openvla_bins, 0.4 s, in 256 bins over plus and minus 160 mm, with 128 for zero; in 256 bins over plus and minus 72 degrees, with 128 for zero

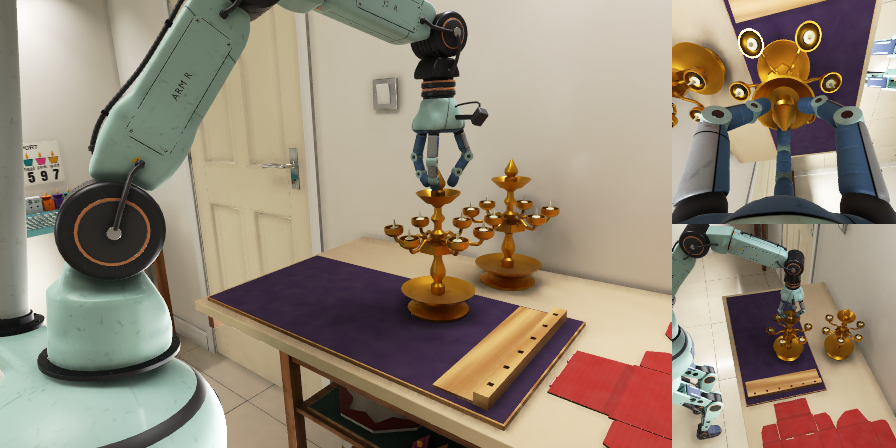R 191 -82 852, 5 97 25, -99 8 -10, 36, tips 0 -26 146, 23 13 146, -23 13 147. Base. Camera 418, -6 -97 -25

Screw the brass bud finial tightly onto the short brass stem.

128 128 128 128 126 127 49 128 131 128 125 127 128 132 126 128 128 128 128
